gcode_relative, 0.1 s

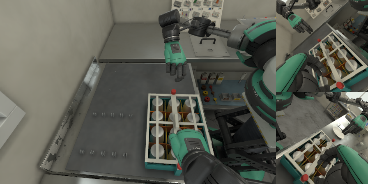R 438 -70 209, -1 5 -100, -26 97 5, 29, tips 15 25 125, 24 69 126, 7 69 126, -10 40 66, -22 39 59. L 439 260 215, 2 -4 -100, 0 100 -4, 29, tips 15 -25 124, 23 -69 125, 6 -68 125, -10 -40 66, -22 -39 59. Base. Camera 533 397 624, 11 -66 -74, -99 -9 -7

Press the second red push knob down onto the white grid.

T1 G91 G1 X-0.2 Y0.0 Z6.9 A0.0 B0.0 C0.0 S29.1
T2 G91 G1 X-0.2 Y0.0 Z3.1 A0.0 B0.0 C0.0 S29.6
